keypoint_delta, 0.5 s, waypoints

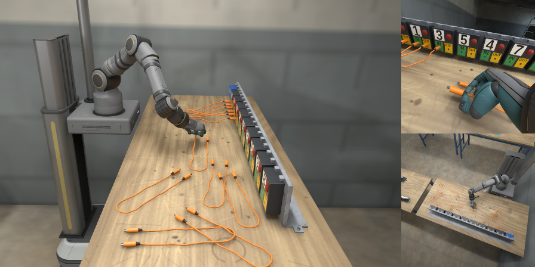R -1 530 1206, 5 82 58, 99 5 -15, 0, tips 15 28 90, 16 44 91, 6 36 57. Base. Camera 1422, 1 40 92, 100 -3 0

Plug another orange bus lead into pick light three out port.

R503478571590492489580497456t500503498i500497498m500501499 B500500500
